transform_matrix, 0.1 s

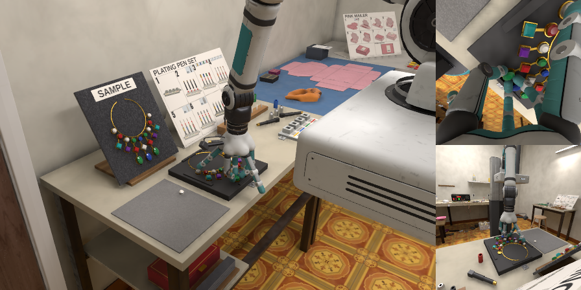R 545 -186 777, 0 0 -100, 8 -100 0, 17, tips 0 -15 147, 109 -36 133, 10 14 146, -10 14 146, -109 -36 133. Base. Camera -3 551 1371, 57 -68 -47, -77 -64 0
matrix: 0.997 0.081 0.000 0.545 0.081 -0.997 0.000 -0.186 0.000 0.000 -1.000 0.777; gripper: 0.017; thumb: 0.000 -0.015 0.147; index: 0.109 -0.036 0.133; middle: 0.010 0.014 0.146; ring: -0.010 0.014 0.146; little: -0.109 -0.036 0.133
base: 0.000 0.000 0.000

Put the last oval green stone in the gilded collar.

matrix: 0.996 0.095 0.000 0.545 0.095 -0.996 0.000 -0.186 0.000 0.000 -1.000 0.778; thumb: 0.000 -0.016 0.146; middle: 0.010 0.015 0.146; ring: -0.010 0.015 0.146
